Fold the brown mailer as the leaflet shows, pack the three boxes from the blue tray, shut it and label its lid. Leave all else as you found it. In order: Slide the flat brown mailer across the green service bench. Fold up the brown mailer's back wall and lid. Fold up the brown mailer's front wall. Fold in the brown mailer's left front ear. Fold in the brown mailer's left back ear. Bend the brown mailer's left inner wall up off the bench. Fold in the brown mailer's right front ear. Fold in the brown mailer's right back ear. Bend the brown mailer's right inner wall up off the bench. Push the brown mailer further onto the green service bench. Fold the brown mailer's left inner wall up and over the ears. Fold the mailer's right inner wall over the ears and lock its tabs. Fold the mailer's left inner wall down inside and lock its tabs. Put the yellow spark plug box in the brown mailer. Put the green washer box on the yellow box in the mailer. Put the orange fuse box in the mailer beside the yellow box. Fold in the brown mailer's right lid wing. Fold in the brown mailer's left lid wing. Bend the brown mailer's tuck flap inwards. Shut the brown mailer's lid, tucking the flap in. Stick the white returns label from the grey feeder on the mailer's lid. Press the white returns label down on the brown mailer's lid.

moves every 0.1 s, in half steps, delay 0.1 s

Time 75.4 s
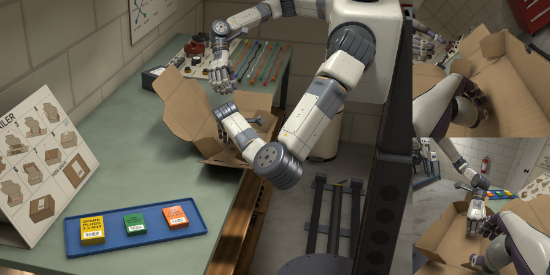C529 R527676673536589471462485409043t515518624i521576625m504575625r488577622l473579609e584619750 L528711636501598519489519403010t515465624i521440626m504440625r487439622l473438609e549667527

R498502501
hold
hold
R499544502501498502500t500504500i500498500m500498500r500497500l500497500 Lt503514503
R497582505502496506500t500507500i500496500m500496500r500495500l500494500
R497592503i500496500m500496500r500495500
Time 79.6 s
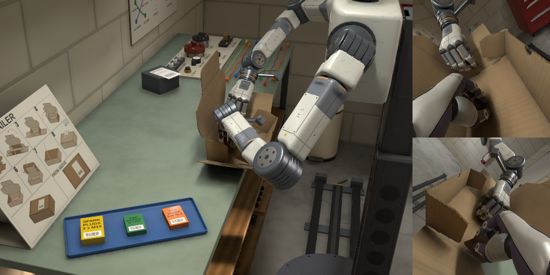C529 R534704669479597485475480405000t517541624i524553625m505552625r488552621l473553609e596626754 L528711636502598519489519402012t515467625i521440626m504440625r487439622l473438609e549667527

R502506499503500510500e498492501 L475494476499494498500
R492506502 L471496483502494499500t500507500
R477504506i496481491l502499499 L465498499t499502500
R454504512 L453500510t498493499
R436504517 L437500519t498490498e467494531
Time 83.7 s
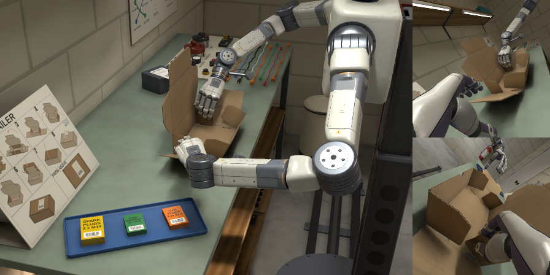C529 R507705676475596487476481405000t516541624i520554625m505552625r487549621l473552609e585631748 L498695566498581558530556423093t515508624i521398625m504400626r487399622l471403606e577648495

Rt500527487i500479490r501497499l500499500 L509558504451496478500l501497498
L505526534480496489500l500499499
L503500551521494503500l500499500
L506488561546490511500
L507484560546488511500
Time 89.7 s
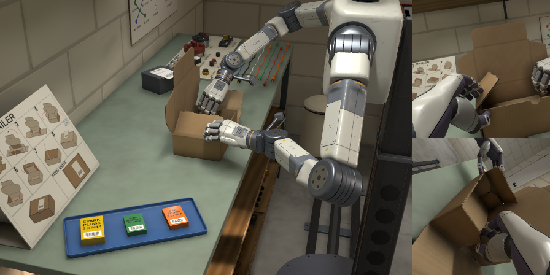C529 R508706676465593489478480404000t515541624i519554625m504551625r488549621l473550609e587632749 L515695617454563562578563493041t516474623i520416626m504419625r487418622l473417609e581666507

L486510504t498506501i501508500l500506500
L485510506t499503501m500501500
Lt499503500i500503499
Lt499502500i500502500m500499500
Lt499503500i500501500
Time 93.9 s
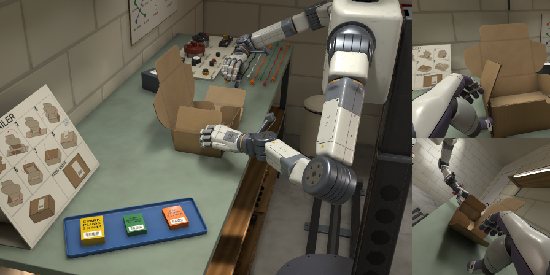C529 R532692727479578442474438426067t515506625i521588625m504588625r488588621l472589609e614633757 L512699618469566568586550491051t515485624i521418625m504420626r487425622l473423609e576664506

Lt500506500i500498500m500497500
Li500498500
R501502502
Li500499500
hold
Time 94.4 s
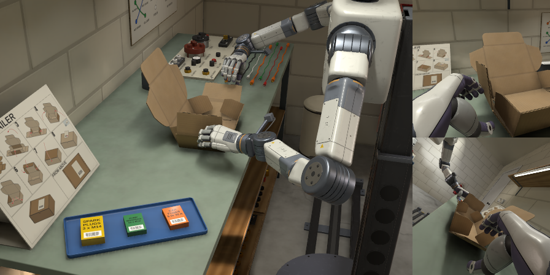C529 R532692727480579442474438426067t515506625i521588625m504588625r488588621l472589609e614633757 L512699618469566568586550491060t515491624i521416625m504416625r487415622l473413609e576664506

hold
hold
R500500500 L500500500
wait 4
L502500499
hold
hold
hold
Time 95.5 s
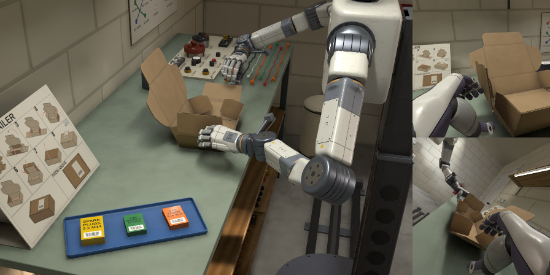C529 R532692727480579442474439426067t515506625i521588625m504588625r488588621l472589609e614633757 L512699617469566568586550491060t515491624i521416625m504416625r487415622l473413609e576664506

hold
R501500498
hold
R502500499
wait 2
R500500500
hold
R494478500504496499500t500511500i500488500m500488500r500488500l500494500 Lt500511501i500488500m500488500r500489500l500492498
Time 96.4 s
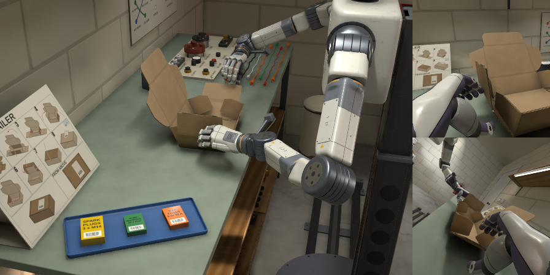C529 R533692727480579442474439426067t515506625i521588625m504588625r488588621l472589609e615633757 L512699617469566568586550491060t515491624i521416625m504416625r487415622l473413609e576664506

R481442497509492496500 L502502499t500515500i500486500m500485500r500487500l500489496
R464428481516488490500t500506500i500494500m500497500r500494500l500495500 L506504498t500512500i500485499r500488500l500490496
R449442454523488484500t500508499i500497499m500498499r500497500l500494500 L506504498i500494500r500494500
R436466430525490477500t500502500i500498500m500498500 L506504498i500499500l499496498
R432480421524494475500t500501500i500498500m500498500 L504504499
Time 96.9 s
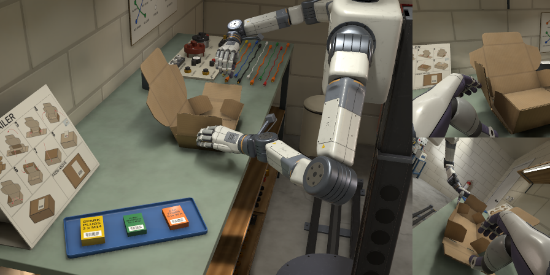C529 R524680720493588453475453416044t515518624i521577625m504578625r488577622l472579609e607628757 L513700617469566568586550491090t515505624i521399625m504401625r487401622l473403606e577664506

R431488419523494475500t501510498i500492499m500496499 L506504500
R433490418523494477500t500501500i500499500m500499500 L506504500
R431490419525494477500t500499500i500501500 L506502500
R433490416524494475500 L506504498
R445492432520496480500
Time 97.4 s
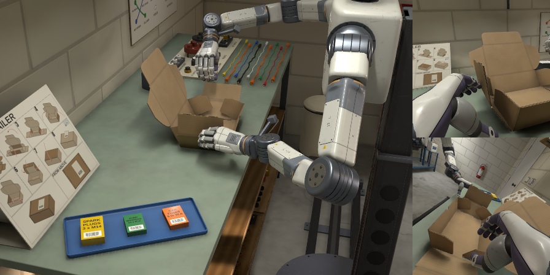C529 R508677700515595472472477407041t515519624i521575625m504576625r488577622l472578609e582625748 L515701617469566568586550491089t515505624i521401625m504401625r487400622l473404606e578664506

R472496464 L502502499
R494498493504500499500 L502500501
R503500503
hold
hold
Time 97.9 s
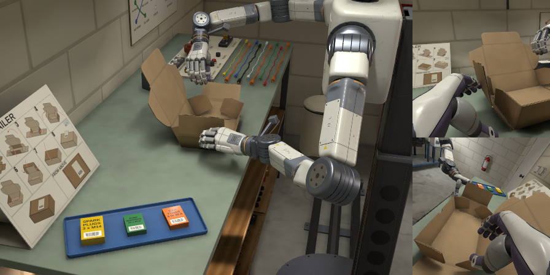C529 R504677696519595477472483406042t515518624i521575625m504576625r488577622l472578609e577624745 L516701617469566568586550491089t515505624i521401625m504401625r487400622l473404606e579664506

hold
hold
hold
hold
L500498500
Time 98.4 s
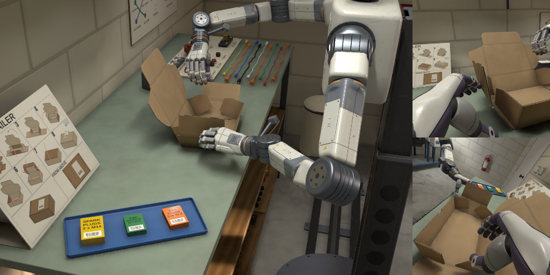C529 R504677696519595477472482406042t515518624i521575625m504576625r488577622l472578609e577624745 L515701617469566568586550491089t515505624i521401625m504401625r487400622l473404606e579664506

L500498500
hold
hold
R497542503501496502500t500504500i500496500m500495500r500495500l500494500
R495580505501494504500
R495592505501494502500t500504500i500496500m500495500r500495500l500495500
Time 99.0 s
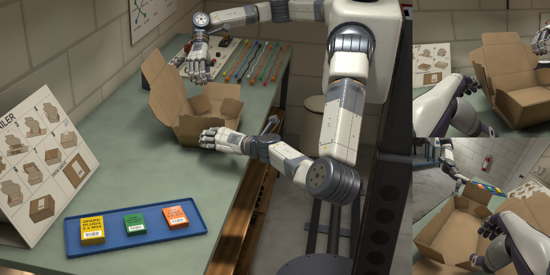C529 R504682696519596477474482405038t515520624i521574625m504573625r488574622l472575609e576627743 L516701617469566568586550491089t515505624i521401625m504401625r487400622l473404606e579664506

R497574503t500504500i500496500m500495500r500495500l500495500
R499560498501498502500i500496500m500495500r500495500l500495500
R501552496t500504500i500496500m500495500r500495500l500495500
R498532494t500504500i500496500m500495500r500495500l500495500
R498514492t500504500i500496500m500495500r500495500l500495500
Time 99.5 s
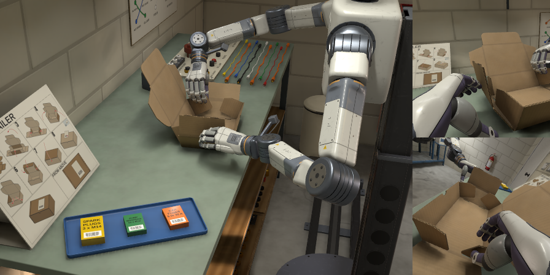C529 R503698696518596478476482405026t515525624i521567625m504566625r488566622l472567609e574634739 L515701617469566568586550491089t515505624i521401625m504401625r487400622l473404606e579664506

Rt500504500i500496500m500495500r500495500l500495500
R499500496t500504500i500496500m500495500r500495500l500495500
Rt500504500i500496500m500495500r500495500l500495500
Rt500504500i500496500m500494500r500495500l500495500
Rt499505500i500496500m500494500r500495500l500495500
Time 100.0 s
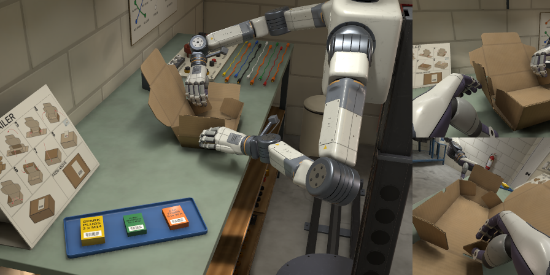C529 R503699695518596478476482405014t516531624i521561625m504558626r488559622l472559609e573634739 L515701617469566568586550491089t515505624i521401625m504401625r487400622l473404606e579664506

Rt499505500i500496500m500494500r500495500l500495500
Rt500505500i500495500r500495500l501496500
Rt500505500i500495500r500496500
Rt500501500i500495500
Rt500502499m500498499r500498500l500498500
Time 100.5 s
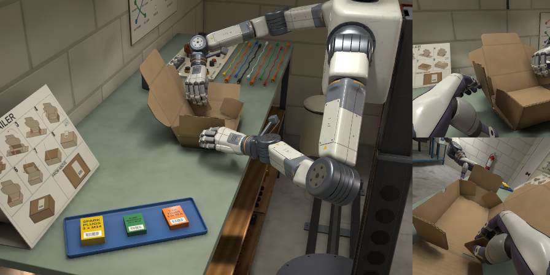C529 R503699695518596478476482405002t515536625i521554625m504552626r488552622l473553609e573634739 L515701617469566568586550491089t515505624i521401625m504401625r487400622l473404606e579664506

Rt501513495i500495497m500495497r500498499l500496500
Rt503526489i499490495m501492496r500496498
Rt504534484i499485492m501490495r501495498
Rt504531485l501498499
R506502498502500508500i500483492
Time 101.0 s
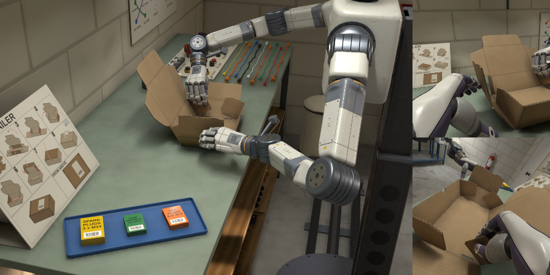C529 R503699695518596478476482405000t516540623i520553625m504551625r488549621l472550609e573634739 L515701617469566568586550491089t515505624i521401625m504401625r487400622l473404606e579664506

R515506494503500520500t503528485m501490494
R523512492504500532500i501482491
R525514493505502536500t503528486i503481491
R524516496506502538500
R522518496505500536500e558500530
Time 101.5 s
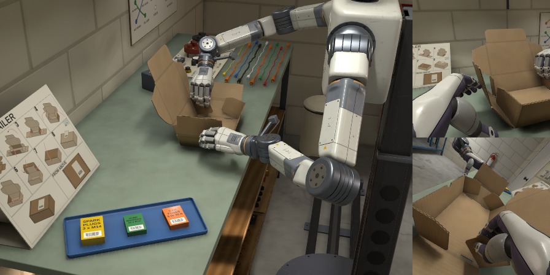C529 R506702694497598482479481404000t517541623i521554625m503550625r488548621l473549609e585635747 L515701617469566568586550491089t515505624i521401625m504401625r487400622l473404606e579664506

R517516495504500530500
hold
Rt500528486i498481491m502491495
hold
hold
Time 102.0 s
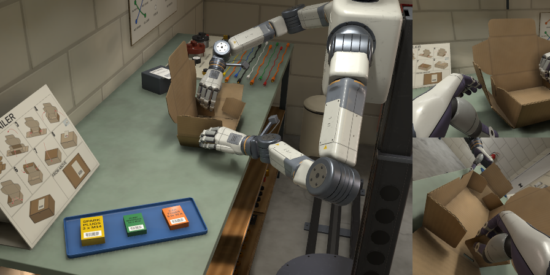C529 R508704693481597484483480403000t517541623i521554625m503550625r488548621l473549609e591635750 L515701617469566568586550491089t515505624i521401625m504401625r487400622l473404606e579664506

R502502499501500504500 L505482495498492499500
R504504499502500508500 L510462491494486500500
R506506500502500508500t499527486 L512452499492488500500
R504506501502500508500 L511456512492492502500
L510466529495496503500e483518521
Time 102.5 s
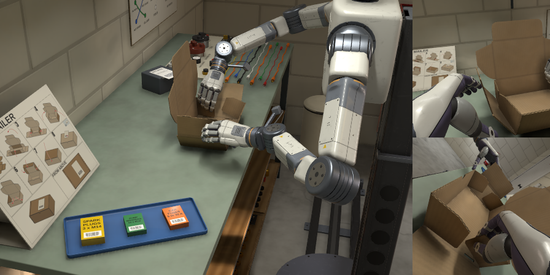C529 R509704693476596485483481403000t517541623i521554625m503550625r488548621l473549609e593635750 L517693617464569563587550495089t515505624i521401625m504401625r487400622l473404606e577664506

R500502500 L511478541495498503500
L511484549497498503500
L513488550497498503500
L514494552
R500502500501500502500t498527486i499480490 L511500551i501500500
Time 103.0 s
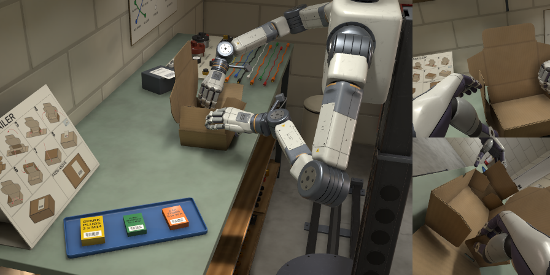C529 R509705693475596486484481403000t517541623i521554625m503550625r488548621l473549609e593635751 L520689628461570560585552495089t515505624i521401625m504401625r487400622l473404606e576673516

R506506498501500512500 L510504553e495534551
R510512497503500520500 L508504547e494528547
R510516499502500516500 L508504531
R504516499502500508500 L504504514
R500514500 L502514508499500498500
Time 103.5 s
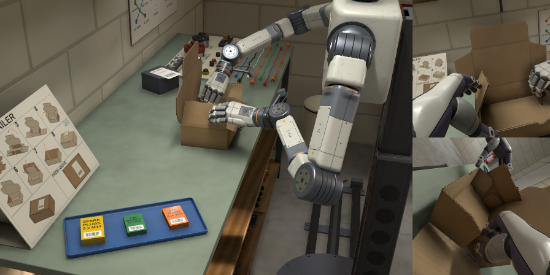C529 R510706693465593487486481403000t516541623i519554625m503550625r488548621l473549609e597636752 L522689637461570560585552495090t515506624i521400625m504401625r487400622l473404606e575679525

R499516498 L500526508500500494500
R500516500t498526487i501479490r500499500 L498532501500500492500
R501516502 L496530491500500492500i500503501
L497522490498500494500
L497512495i499505501
